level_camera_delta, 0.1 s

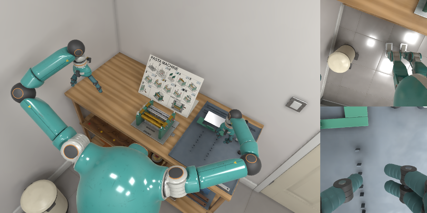R 456 1158 706, 0 100 0, 83 0 -55, 26, tips 0 -22 145, 12 21 147, -12 21 147. L -323 841 795, 0 100 0, 95 0 -30, 126, tips 0 75 145, 12 -74 147, -12 -74 147. Base. Camera 1249, 5 78 63, 100 -6 0

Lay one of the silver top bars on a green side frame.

R552510483500500500499t500500500i500500500m500501500 L500500500 B500500500
